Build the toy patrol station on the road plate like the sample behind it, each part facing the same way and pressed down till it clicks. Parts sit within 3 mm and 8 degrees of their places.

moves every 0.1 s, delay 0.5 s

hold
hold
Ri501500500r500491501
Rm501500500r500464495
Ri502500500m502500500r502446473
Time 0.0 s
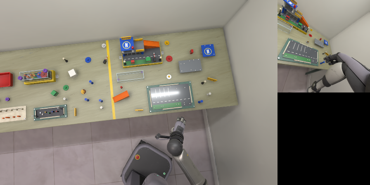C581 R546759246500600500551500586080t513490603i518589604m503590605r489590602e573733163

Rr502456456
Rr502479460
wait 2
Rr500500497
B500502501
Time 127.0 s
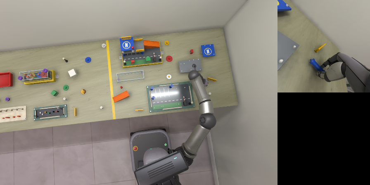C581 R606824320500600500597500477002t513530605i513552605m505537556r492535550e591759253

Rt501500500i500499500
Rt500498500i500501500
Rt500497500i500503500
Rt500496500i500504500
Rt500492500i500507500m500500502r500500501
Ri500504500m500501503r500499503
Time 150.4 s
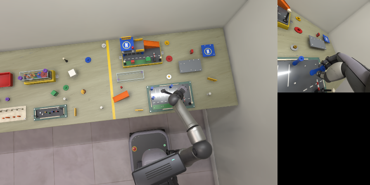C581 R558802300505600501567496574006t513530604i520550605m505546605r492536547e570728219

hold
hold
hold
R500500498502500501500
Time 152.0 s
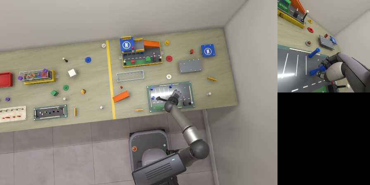C581 R555813297501600505562495578006t513529604i520550605m505546605r491537546e567728220

Rt500510497
Rt500511496i499494498m500495498
Rt500508498i499495499m500496499
Rt500503499i500498499m500499499
R499499499t500499500i500501500m500501500
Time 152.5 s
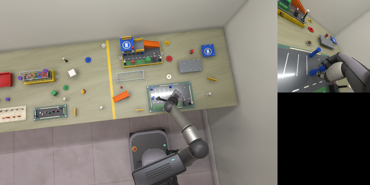C581 R555813297501600505562495578006t513529604i520550605m505546605r491537547e567728220

Rt500498500i500502500m500502500
R499497500t500497500i500503500m500503500
R499490500497500501500t500496500i500504500m500504500
R499484501495500502500t500492500i500508500m500511500r500498503
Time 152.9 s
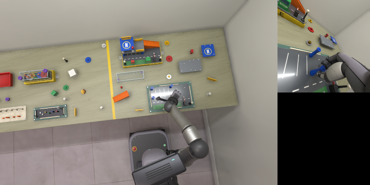C581 R555813297501600505562495578006t512529604i520550605m505546606r491537547e567728220

R499483501t500494500i500505500r500499504
R499486501t500506500i500495500m501495500r501498508
R499492500t500507500i500495500m501494500
R499497500i500495500
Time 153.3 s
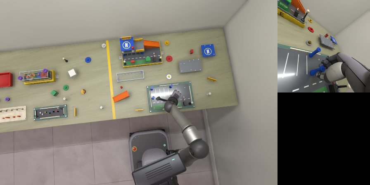C581 R554812297501600504562496578013t512526605i520553605m505549605r491537547e568728220

Rt500505500i500495500m500496499
R499502500t500504500i500495500
Rt500501500i500499500m500498500
R499502499t501506498i499497499m500496499r500500499
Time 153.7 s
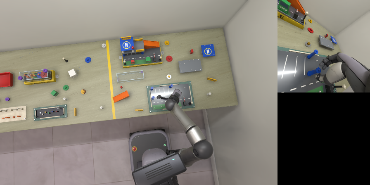C581 R554808297499600500562500578017t512524605i520555605m505554606r491534553e572728219

R500502499t500501500i500498500m500499500r500499500
R500502500
hold
R499501500m500502501
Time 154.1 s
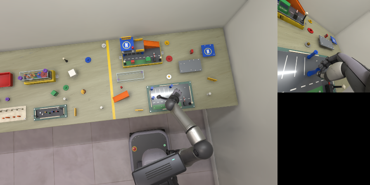C581 R554808297499600500562500578005t512530605i520549605m506548605r492534556e572728219

Rr500501500
hold
Rm500503501
hold
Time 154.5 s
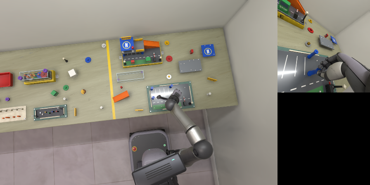C581 R554808297499600501562500578002t513532605i520547605m505546605r492533556e572728219

R499503499
R499506499m500503502
R500508500
R500510500t501499500
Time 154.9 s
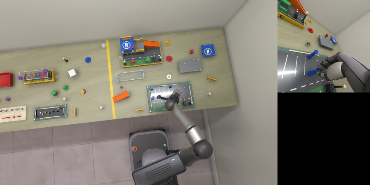C581 R554808297499600501562500578002t512532605i520547605m505546605r492534556e572728219

R500512500
R500513500i500501500m500504503
Rm500505503
Rm500506504
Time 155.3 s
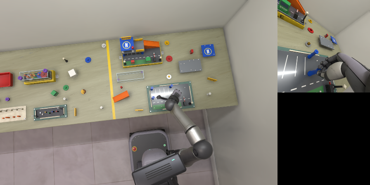C581 R554809297500600501562499578002t512532605i520547605m505546604r492534556e572728219

hold
Rm500506504
hold
R500511499i501502501m501507505
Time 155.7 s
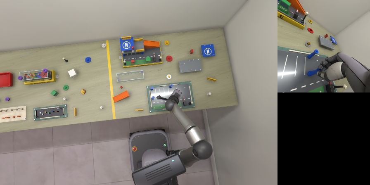C581 R554809297500600502562499578002t512531604i520546605m505545604r492534556e571728220

R500507499
R499503499t501494500i501507500m501513505
R499502500t501488500i501513500m501520504
R499501500499500500500t501487500i500512500m500522504
R500500501t500494500i499505500m500522503
R501499502t499499500i499499500m500513501
R501489504500498500500m500495498e503499497
R503482509500496500500m500490498
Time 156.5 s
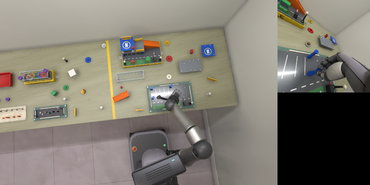C581 R554809297500600501562499578007t513529604i521550605m505547605r492534556e572728220

R508484524500489500500t500501500m500490498
R514492539500483500500m500495499
R519501550500479500500
R520507552500478500500
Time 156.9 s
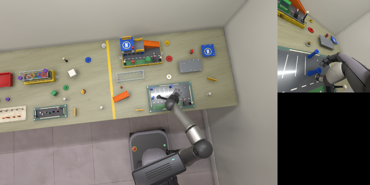C581 R554809297500600500562500578030t513521604i520558605m505568607r492534556e572728220

R517510544501481500500
R512510534501485500500e514519522
R507507519
hold
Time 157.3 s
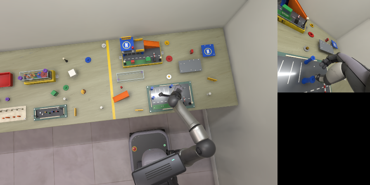C581 R557804304500600500552500585023t513522604i520557605m505557605r492534556e577730222

R500500501
hold
hold
hold
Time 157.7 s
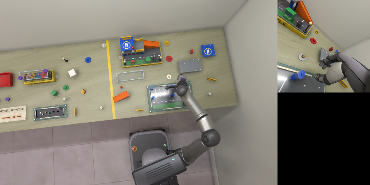C581 R564807321499600500531501595022t513522604i520557605m505557605r492534556e586739233

Rt500494501i500509500m500503500r500500501
Rt500477501i500527498m500518500r499501512
Rt498460494i499539493m499537495r498521536
Rt498457487i498542486m498543490r496558538
Rt500467483i498530485m498535487r498573519
Rt501483488r500558498
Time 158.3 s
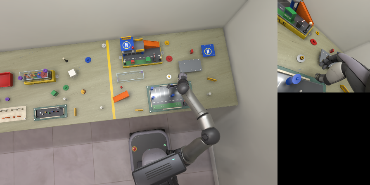C581 R565808323499600500528500596024t513521605i520558605m505557605r492534556e586740234

Rt501493493m499510493
Rr501510494
Rm500502498 B500499500
B501490500
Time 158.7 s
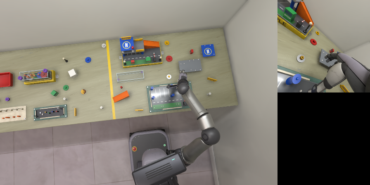C581 R565808323499600500528500596080t511481599i519600597m504596600r489567598e586740234

B503477501
B505467502
B504467501
R500500500500499500500 B502478500
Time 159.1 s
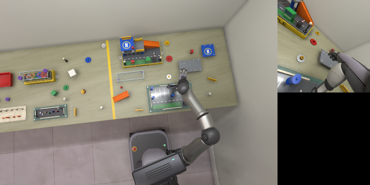C581 R565808323500600500528500596080t512469589i518610589m503610591r490610588e587740234

hold
hold
hold
hold
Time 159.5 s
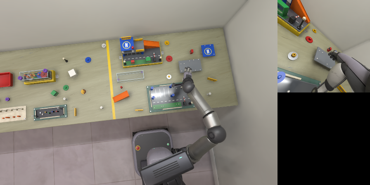C581 R574808326499600500528500596080t512469589i518610589m503610591r490611588e594740236

hold
hold
hold
R502500509500496500500t500503503i500496504m500496504r500496504
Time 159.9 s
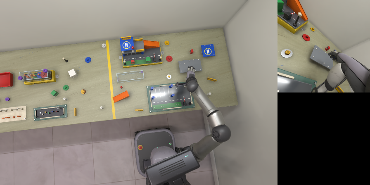C581 R577808326500600500527500596080t512469589i518610589m503610591r490611588e600740238

R507501520500491500500t500509508i500488509m500488509r500488509
R512502535500485500500i500497502m500499501r500494504
R515502544500481500500t500504502i500499500m500500499r500496503
R517504549501480499500t501500500i500496503m500495503r500496503
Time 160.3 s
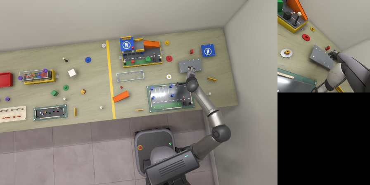C581 R578808326500600500527500596080t512469589i518610589m503610591r490611588e600740238

R518506547501480499500t500504503i500497503m500496504
R514510537501484500500t500502502i500497503m500496504
R510513524501489500500t500501500i500497502m500497502
R505512512t500501500i500497502m500497502
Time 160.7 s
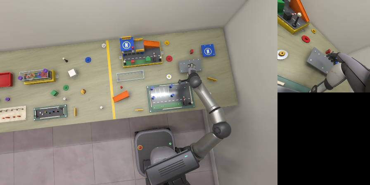C581 R581808337500600499511501599080t512477596i518604594m503606594r490603594e605748245

R501509504t500501501i500499501m500499501
R500505501t500502501i500497502m500498501
Rt500499500i500499500m500499500
Rt500501500i500499500
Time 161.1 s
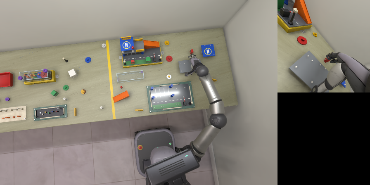C581 R587812351500600499491501600080t513479597i518601597m503601599r490599597e606762255

R499499499
hold
hold
Rt500499500
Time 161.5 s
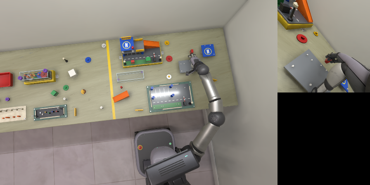C581 R587815352500600500489500599080t513480598i518598599m503599600r490599597e606764256

R499501499500499500500
R499507499
R499514499
R499520499
R500521499
R500519499
R499512499
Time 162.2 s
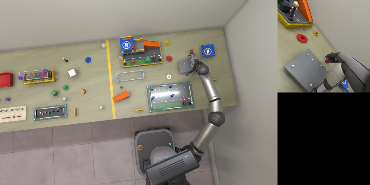C581 R587816352500600500489500599080t513480598i518598599m503598600r490599597e606765256

R499506499500499500500
hold
hold
Rt500505503i500497503m500496503r500495503
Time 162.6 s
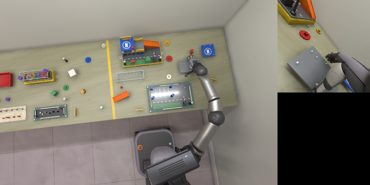C581 R587823352500600500488500599080t513480598i518598599m503598600r490599597e606767257

hold
Ri500495503m500496503r500495503
Rt500503502i500491505m500495503r500495503
Rt500504502m500495502r500495502
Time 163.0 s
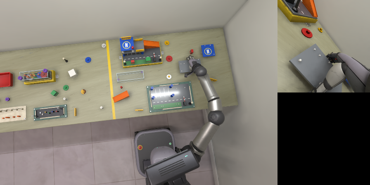C581 R587825352500600500488500599080t513480598i518598599m503598600r490599597e607768258

Rt500501500i500498501m500494502r500494501
Rm500495501r500494501
Rm500496500r500494500
Rm500495500r500495500
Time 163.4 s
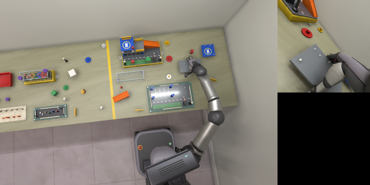C581 R587825352500600500488500599080t513484601i518593602m503594603r490593601e607768258

Rm500495500r499500500
Rm500495500
Rm500495500r500501500
Rm500495500
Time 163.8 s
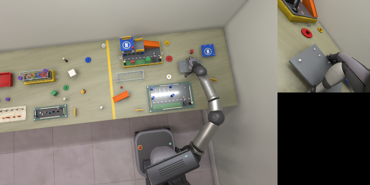C581 R587825352500600500488500599080t512485601i518593603m504587605r490586602e607768258

Rt500504501i500497501m500499500r500499500
Rt500507502i500495501r500499500
hold
Ri500497501m500498500r500498500
Rt499503501m500497500
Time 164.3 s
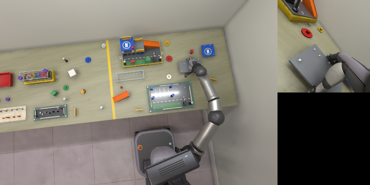C581 R587825352500600500488500599080t513484601i518592603m504581605r489586602e607768258

Rr500497501
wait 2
R499497499
R499496499
R499493500e496495500
R499490499e497494499
R498485498
R495481495t498503501i500496502r500499500
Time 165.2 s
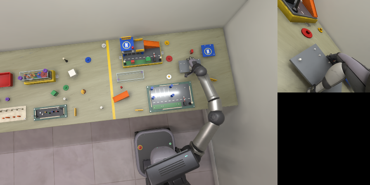C581 R587825352500600500488500599080t513487602i518592603m504582605r489585602e607768258

R488475489
R481472482
R474472475
R470475470
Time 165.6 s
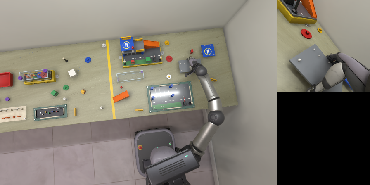C581 R587823352500600500488500599080t513487602i518591603m503582605r489585602e606766257

R467480467
R465483466
R464485465e492473481
R463486465e489474481
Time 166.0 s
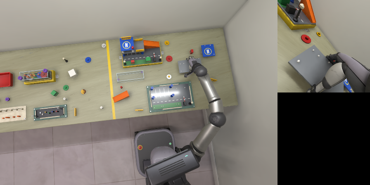C581 R583814348500600500488500599080t512486602i518593603m503582605r489586602e606759253

R463487465e488476482
R464488465e488479482
R464489465e487480483
R463489465e486481483
